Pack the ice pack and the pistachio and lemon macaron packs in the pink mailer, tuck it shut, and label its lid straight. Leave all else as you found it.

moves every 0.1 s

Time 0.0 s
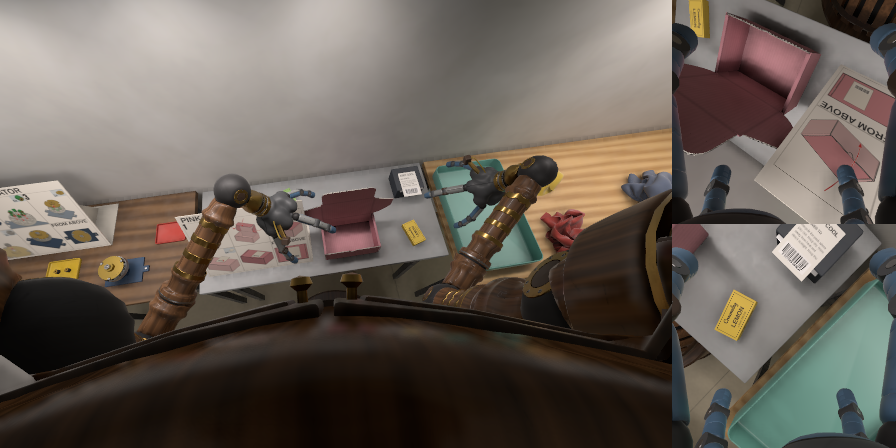C568 R606706359467591525594529517195t500390679i609500679m500609679r391500679e568669261 L473696326548588502477515404196t500610679i610500679m500390679r390500679e392660235

R500499499 L500499499t500499500i499500500m500501500r501500500
R496504496500498499500t500506500i494500500m500494500r506500500 L499497498502500501500t500494500i494500500m500506500r506500500
R490510492501495497500t500512500i489500500m500489500r511500500 L498493496505501503500t500488500i488500500m500512500r512500500
R484516488501490494500t500511500i489500500m500489500r511500500 L496487494509503506500t500489500i488500500m500512500r512500500
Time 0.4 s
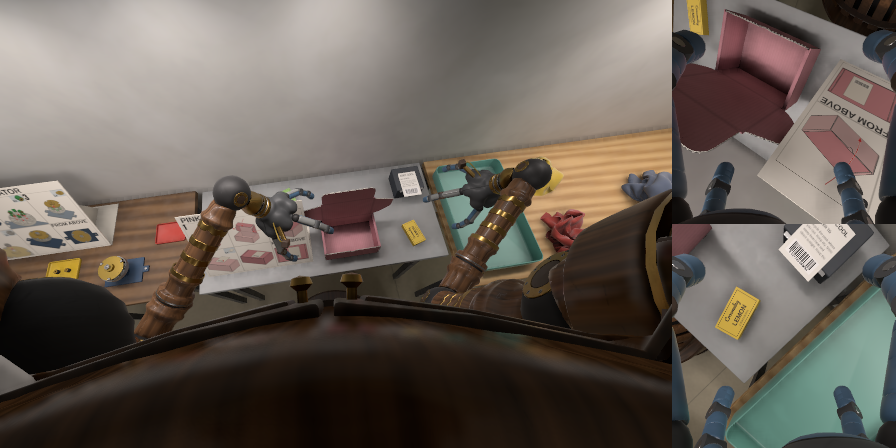C568 R603710357469592524594526523182t500399679i601500679m500601679r399500679e566670259 L473694325545589507475519405182t500601679i601500679m500399679r399500679e390659234

R479521486501486492500t500509500i489500500m500489500r511500500 L495482493512504508500t500491500i489500500m500511500r511500500
R478523485501485491500t500506500i489500500m500489500r511500500 L495480495514505509500t500494500i489500500m500511500r511500500
R480521486501484491500t500505500i489500500m500489500r511500500 L495481497513507510500t500495500i489500500m500511500r511500500
R482520487500484491500t500505500i489500500m500489500r511500500 L495482500512508510500t500495500i489500500m500511500r511500500e488494509
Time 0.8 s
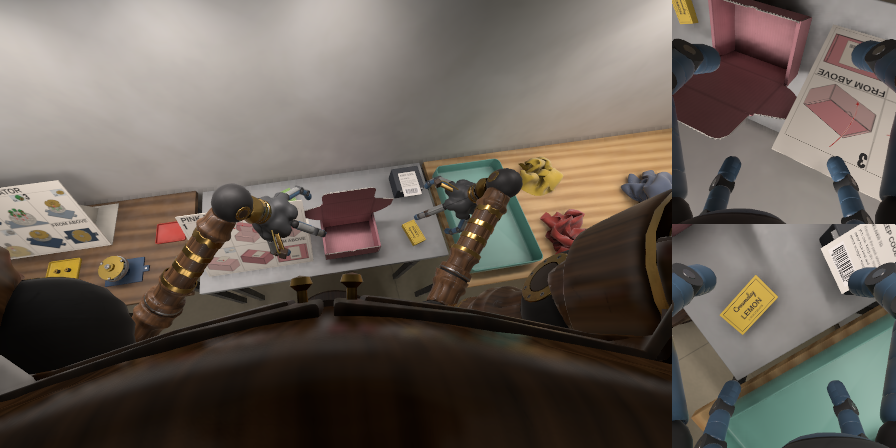C568 R594720351476595518588513546160t500408679i588500679m500588679r412500679e559670252 L470686325533592521462534414160t500592679i587500679m500413679r413500679e385656234

R484519488499484491500t500507500i489500500m500489500r511500500 L496483504512508510500t500493500i489500500m500511500r511500500e489495512
R485518490499484492500t500508500i489500500m500489500r511500500 L496485508511510510500t500492500i489500500m500511500r511500500e493497516
R487518491499484492500t500508500i489500500m500489500r511500500 L495486511509511510500t500491500i488500500m500512500r512500500e496499519
R488518492499483492500t500508500i489500500m500489500r511500500 L495488515508511510500t500491500i488500500m500512500r512500500
